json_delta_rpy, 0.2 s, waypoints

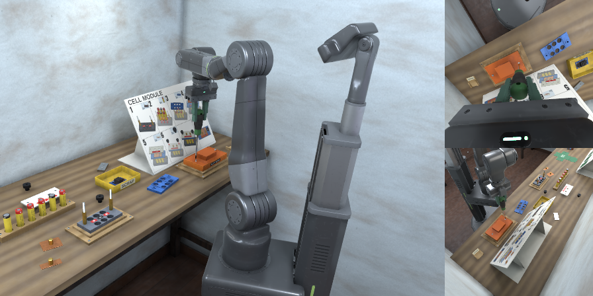R 310 -371 1043, 1 0 -100, 70 71 1, 31. Base. Camera 15 1059 1587, 12 -90 -41, -98 -17 8

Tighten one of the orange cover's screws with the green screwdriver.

{"arm": {"position": {"x": -0.8, "y": -1.6, "z": 0.0}, "rotation": {"roll": -0.6, "pitch": 0.3, "yaw": 52.3}, "grip": 0.20}, "base": {"forward": -0.4, "left": 0.0, "turn_left": 0.0}}
